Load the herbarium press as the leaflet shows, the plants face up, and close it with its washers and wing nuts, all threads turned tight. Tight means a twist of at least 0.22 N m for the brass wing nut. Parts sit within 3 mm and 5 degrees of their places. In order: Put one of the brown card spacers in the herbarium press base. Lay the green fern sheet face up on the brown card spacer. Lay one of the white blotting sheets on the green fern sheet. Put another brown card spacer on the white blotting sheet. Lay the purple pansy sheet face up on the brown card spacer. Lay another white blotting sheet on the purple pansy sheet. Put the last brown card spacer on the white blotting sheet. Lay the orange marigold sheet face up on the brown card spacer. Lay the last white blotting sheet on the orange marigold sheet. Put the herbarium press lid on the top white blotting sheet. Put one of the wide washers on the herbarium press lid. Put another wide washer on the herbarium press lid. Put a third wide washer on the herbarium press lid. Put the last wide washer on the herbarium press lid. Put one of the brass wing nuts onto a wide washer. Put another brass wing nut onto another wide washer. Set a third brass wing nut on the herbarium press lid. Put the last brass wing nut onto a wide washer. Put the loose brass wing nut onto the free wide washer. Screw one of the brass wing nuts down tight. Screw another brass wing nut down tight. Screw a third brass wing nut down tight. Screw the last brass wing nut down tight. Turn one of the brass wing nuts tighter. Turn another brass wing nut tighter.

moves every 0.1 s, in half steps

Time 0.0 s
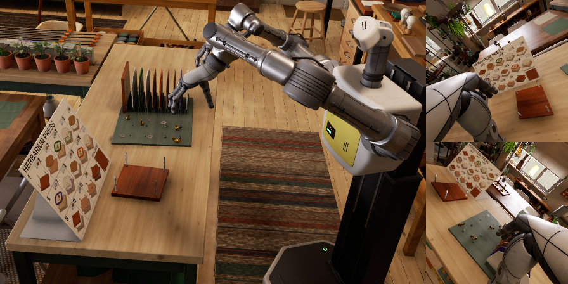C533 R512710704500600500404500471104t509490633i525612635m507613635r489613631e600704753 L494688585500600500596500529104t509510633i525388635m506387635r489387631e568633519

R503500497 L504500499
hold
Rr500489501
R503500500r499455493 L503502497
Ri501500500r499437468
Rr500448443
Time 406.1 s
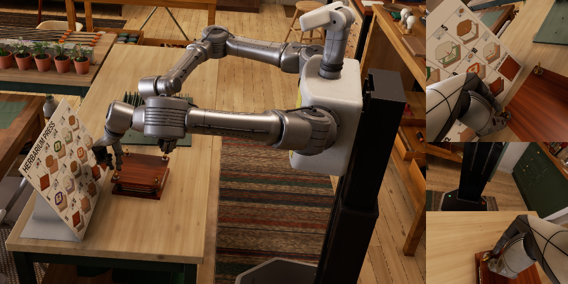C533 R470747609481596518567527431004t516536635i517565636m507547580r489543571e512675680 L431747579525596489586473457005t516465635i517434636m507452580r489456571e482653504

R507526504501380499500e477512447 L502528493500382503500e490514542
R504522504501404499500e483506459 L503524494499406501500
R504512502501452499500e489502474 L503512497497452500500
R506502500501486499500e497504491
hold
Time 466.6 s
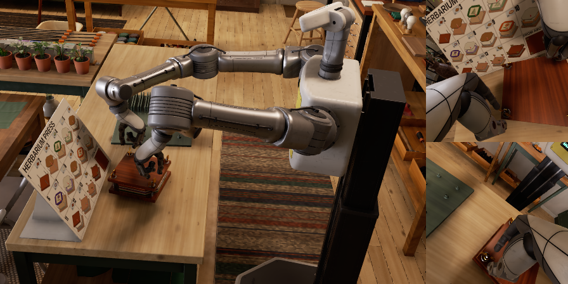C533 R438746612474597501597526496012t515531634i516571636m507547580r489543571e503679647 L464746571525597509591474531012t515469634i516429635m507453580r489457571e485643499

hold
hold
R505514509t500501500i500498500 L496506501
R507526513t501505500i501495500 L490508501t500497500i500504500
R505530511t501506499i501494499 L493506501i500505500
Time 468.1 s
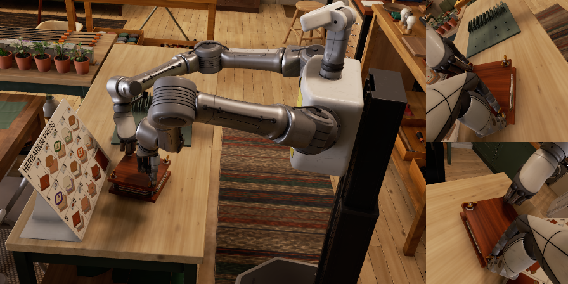C533 R439753614495597526522526406004t516535635i518562635m507547580r489543571e506682664 L463754572508597475528474407005t516465635i517435636m507453580r489457571e486639500

R494510503499566501500t500501500i497510502 L500502503501564501500e503456564
R496510504499558501500 L501500501500554503500e496514498
R496508504500556503500i497510502 L508502500500556500500e490560449
R494510503501570501500i497510501 L509502497499572499500e486588439
R493510504501592501500t500500499i497511501 L507502496499592499500t500498499e485584464
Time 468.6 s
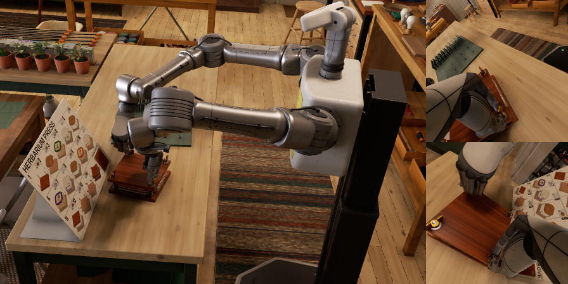C533 R438753613509597524470526408004t516535635i517563635m507547580r489543571e509679673 L463754572493597476478475406006t516466635i517434636m507453580r489457571e485644499

R493508510501604501500 L507502496499604499500i500501500e486566494
R498506510499606501500i498505501 L509502497497608500500e486552514
R501500507500608503500i500498500 L510500496499610501500e485540528
R503500506501608501500i500496500 L509500495500610500500t500498500i500502499e486528535
R501502507501608501500i500495499 L504500493497608500500e488520539
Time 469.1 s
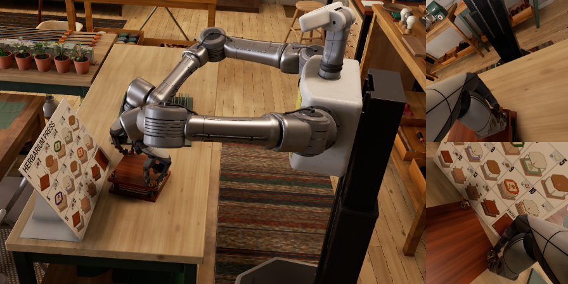C533 R437754614526596504405526486007t516536634i516571637m507547580r489543571e511675678 L464754571475597496406475478006t516465635i517434636m507453580r489457571e482657501

R503502509501606501500i500494499 L503500494497606500500e489514541
R504496504501544501500i500494499 L503496497497542500500i500502499
R503488497500454500500 L503488503497448500500
R503482494500404500500i500495499 L500482506499396501500t501497499e509478472
R504480493499390501500 L500480506499384501500t500499500i500500501e514466468
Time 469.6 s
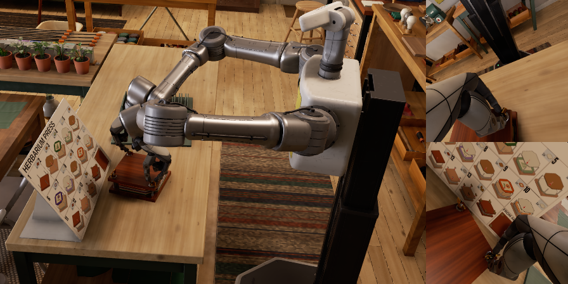C533 R438751614525596508407526473004t516535634i517564636m507547580r489543571e511674678 L463751572476597490411474461002t516463634i517436635m507453580r489457571e482656501

R506480494499388501500i500499499 L498478504499382501500t500501500i500499501e516458468
R506480494499390501500i500501500 L496478504500382500500e519452471
R504484496499396501500i500502500 L494486503500388500500e519444485
R506492494499404499500 L496496501501398501500e517440503
R507496496499412499500 L497500500501406501500
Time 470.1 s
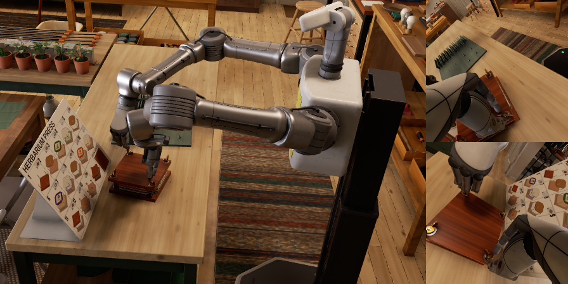C533 R438747614508597525470526408004t516535634i517564635m507547580r489543571e510674675 L463747572497596474488474404004t516464634i517435636m507453580r489457571e487641497

R509498497499420499500 L500500500501414501500e512456510
R508500500500428500500 L501500501501420501500e505508473
R507500499500426500500 L501502499501420501500e500564436
R507500499500414500500 L499504493501408501500e499578438
R507500502501402501500 L496502493501394501500
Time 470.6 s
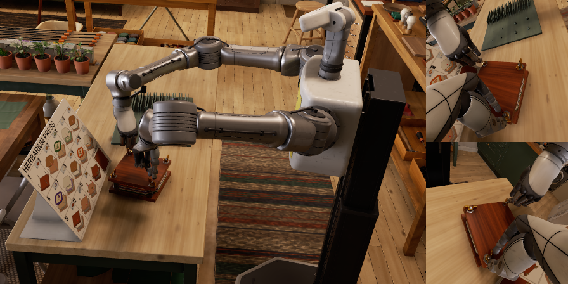C533 R438747614488597522543525413005t516535634i517565635m507547580r489543571e506678665 L463747571518596481563474427004t516464634i517435636m507453580r489457571e488646488

R507500504501396501500 L497502497500386503500
R507502507501392499500 L500504497499384501500e487526518
R507504507503392500500 L503510497499384501500
R507506507503392500500e492498442 L502518496499382501500e479522545
R505514509503390500500e493500455 L503526494499382501500e477520552
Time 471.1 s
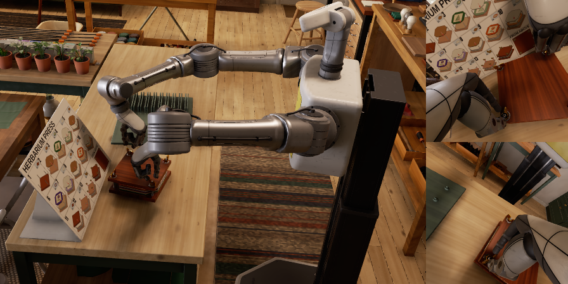C533 R439748614474597501596526491005t516535634i517565635m507547580r489543571e503679651 L462749571525596508593473524004t516464634i517435636m507453580r489457571e485655492

R501520507501398501500e496504470 L507526496497392500500e479522553
R501516504501438501500 L507518499497434500500e486516538
R503506503503478500500 L504508502497476500500
hold
hold
